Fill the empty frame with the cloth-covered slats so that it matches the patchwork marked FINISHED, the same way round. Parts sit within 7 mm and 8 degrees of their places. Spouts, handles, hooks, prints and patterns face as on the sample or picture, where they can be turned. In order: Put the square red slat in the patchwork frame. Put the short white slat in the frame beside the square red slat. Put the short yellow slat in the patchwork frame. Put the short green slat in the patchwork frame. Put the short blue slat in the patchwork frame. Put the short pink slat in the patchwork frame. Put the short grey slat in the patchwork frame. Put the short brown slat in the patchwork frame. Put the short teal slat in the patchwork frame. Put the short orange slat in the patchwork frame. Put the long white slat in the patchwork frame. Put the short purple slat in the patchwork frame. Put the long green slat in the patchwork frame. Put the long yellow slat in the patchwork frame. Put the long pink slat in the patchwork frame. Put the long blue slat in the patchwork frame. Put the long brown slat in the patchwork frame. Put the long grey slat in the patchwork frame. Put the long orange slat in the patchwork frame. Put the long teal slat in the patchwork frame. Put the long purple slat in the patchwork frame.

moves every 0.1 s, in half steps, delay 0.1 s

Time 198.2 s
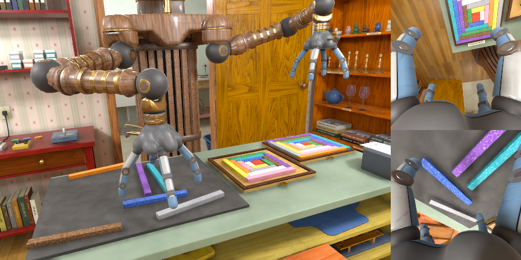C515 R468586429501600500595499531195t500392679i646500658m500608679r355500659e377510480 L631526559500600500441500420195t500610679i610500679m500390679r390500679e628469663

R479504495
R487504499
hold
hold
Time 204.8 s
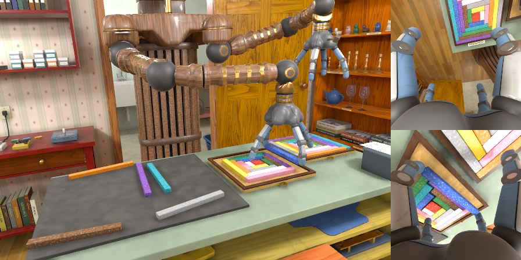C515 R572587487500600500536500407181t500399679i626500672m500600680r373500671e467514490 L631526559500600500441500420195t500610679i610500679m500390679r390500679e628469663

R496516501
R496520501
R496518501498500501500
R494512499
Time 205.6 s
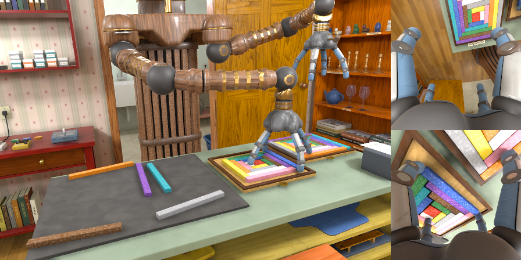C515 R571592486500600500535500406181t500399679i626500672m500600680r373500671e467517490 L631526559500600500441500420195t500610679i610500679m500390679r390500679e628469663

hold
hold
R498500501t500502500m500497500
R498502501t500501500m501500500
Rt500499500m500501500
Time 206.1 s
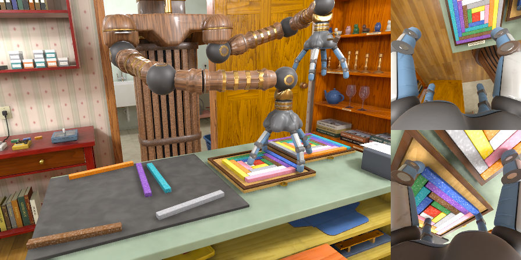C515 R571592486499600500535500406182t500399679i627500671m500600680r373500671e467517490 L631526559500600500441500420195t500610679i610500679m500390679r390500679e628469663

Rt500498501m500502501
R497496502m500502501
R497490502m500502500
R497478502m500502500
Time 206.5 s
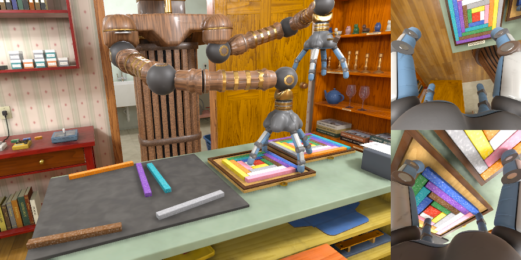C515 R571592486500600500535500406187t500397680i627500671m500603680r373500671e467517490 L631526559500600500441500420195t500610679i610500679m500390679r390500679e628469663

R496468501t500498500i506500496m500505500r494500497e506478498
R487462495500498500500t500496499i513500491m500505499r489500493
R474462486500494500500t500496499i514500490r487500491
R456470474500490500500t500496499i512500491r489500492
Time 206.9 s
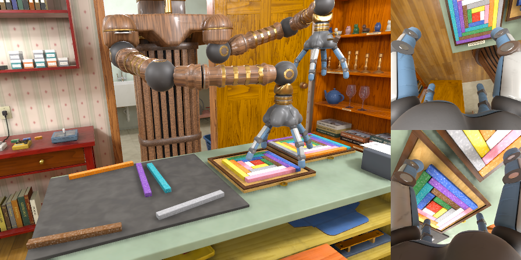C515 R570586486500600499536500407194t500395680i632500668m500608680r367500668e466513489 L631526559500600500441500420195t500610679i610500679m500390679r390500679e628469663

R441480463500484500500i508500494m500501500r492500494
R425486454502480499500m500501500r496500496e439494471
R414492447503476501500i502500498e429494470
R408494442501474502500r498500498e424500474
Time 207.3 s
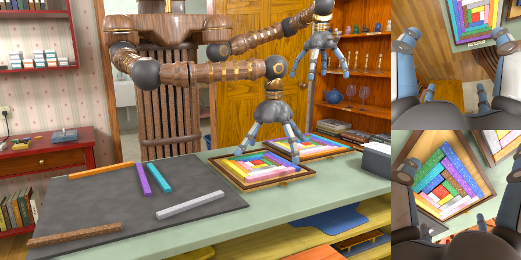C515 R559582478500600499546499411195t500391679i645500658m500610679r356500659e453512483 L631526559500600500441500420195t500610679i610500679m500390679r390500679e628469663

R405498441500474500500i501500499e424504477
R405498441500476500500i504500496e419500480
R405500441501476502500r495500496e427498484
R405498441501476502500e429496488
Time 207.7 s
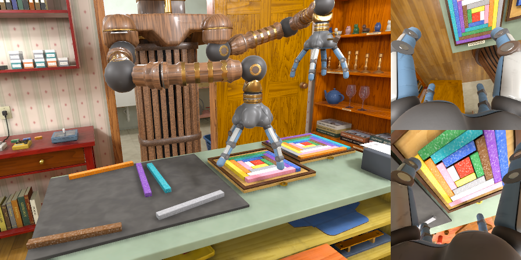C515 R538581464500600500563499422195t500391679i643500660m500610679r357500660e434512477 L631526559500600500441500420195t500610679i610500679m500390679r390500679e628469663

R405498438500476500500r498500498e428496490
R405498441500476500500i503500498
R405498441500476500500
R405498441498476501500e437496499
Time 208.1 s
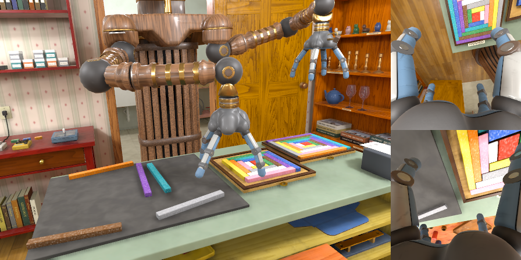C515 R518581451501600500577500436195t500391679i644500659m500610679r354500657e416511475 L631526559500600500441500420195t500610679i610500679m500390679r390500679e628469663

R405498441499476503500e441492501
R405498441501476502500e440494504
R405500441500474500500e441496506
R407500440500474500500e445496508
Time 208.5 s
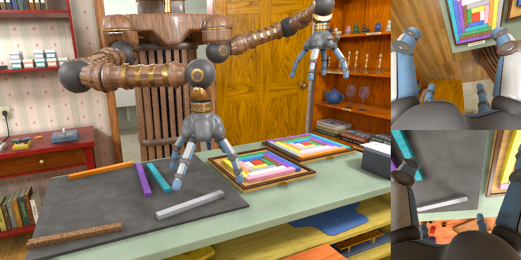C515 R498581438500600500588500452195t500391679i646500658m500610679r354500657e400510475 L631526559500600500441500420195t500610679i610500679m500390679r390500679e628469663

R405498438500476500500e452498508
R404498439498476501500e457496507
R405498441498476501500e458494509
R405498441498476501500e462492508
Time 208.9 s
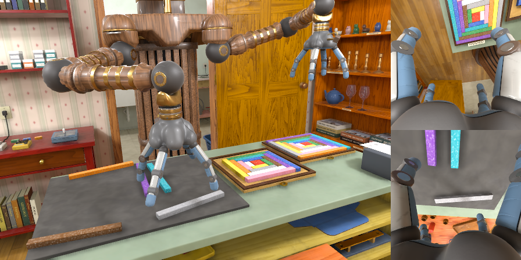C515 R477581424500600500595500470195t500391679i646500657m500610679r354500657e387509477 L631526559500600500441500420195t500610679i610500679m500390679r390500679e628469663

R405498441500476500500e467492508
R405500441500476500500
R405502441498476501500
R409504443498474501500e483498507
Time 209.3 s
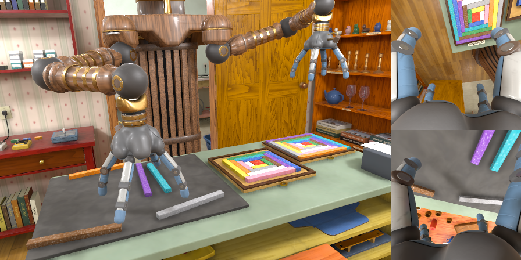C515 R457582410500600501599500489195t500391679i646500657m500610679r354500657e378508480 L631526559500600500441500420195t500610679i610500679m500390679r390500679e628469663

R414506447498474501500e489498505
R420510450498476501500e495502503
R429514456498476501500e502502499
R442514464498478501500
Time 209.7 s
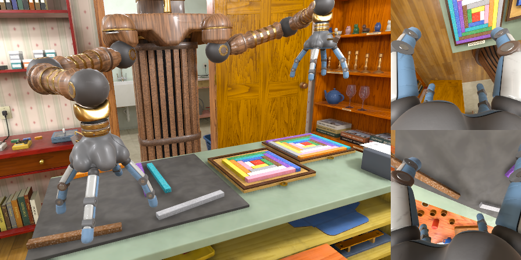C515 R438583398500600501600500508195t500391679i646500657m500610679r354500657e374508481 L630526559500600500441500420195t500610679i610500679m500390679r390500679e628469663

R452512472498480501500
R462512480498486501500
R473510485497490499500
R484506491497494499500
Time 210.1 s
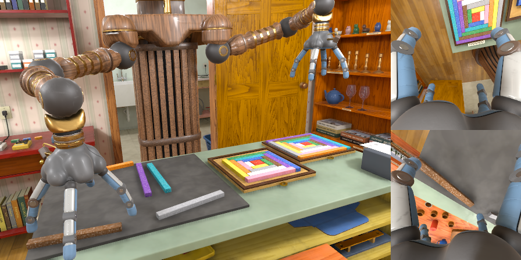C515 R427586391500600501597500523195t500391679i646500657m500610679r354500657e374509481 L630526559500600500441500420195t500610679i610500679m500390679r390500679e628469663

R489502495500496500500
hold
hold
hold
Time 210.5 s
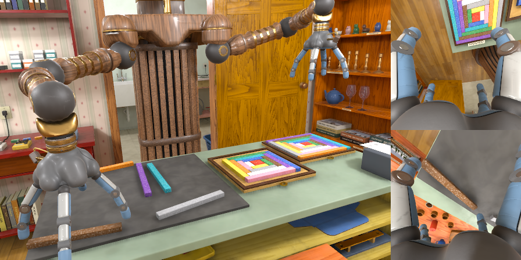C515 R425588389500600501596500527195t500391679i646500657m500610679r354500657e375510481 L630526559500600500441500420195t500610679i610500679m500390679r390500679e628469663

R497498502
Rt500492496i501500498m500508496r497500497
hold
Ri500500499
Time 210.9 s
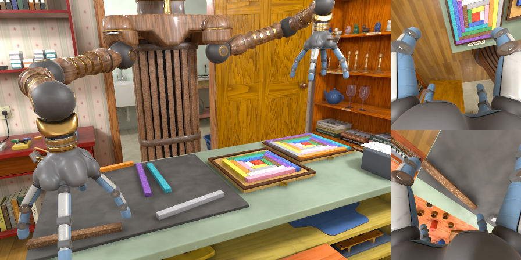C515 R425588389500600500596500527195t500389678i646500657m500611678r353500657e374510481 L630526559500600500441500420195t500610679i610500679m500390679r390500679e628469663

Ri496500503
Ri496500503
Ri496500503r501500500
hold
Rr502500501
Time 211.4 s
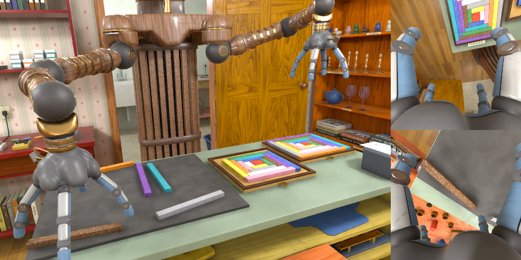C515 R425588389500600500596500527195t500383675i642500660m500618675r352500655e374510481 L630526559500600500441500420195t500610679i610500679m500390679r390500679e628469663

Rr504500503
Rr504500503
Rr504500503
Rr504500502
hold
R498500501
R494506502
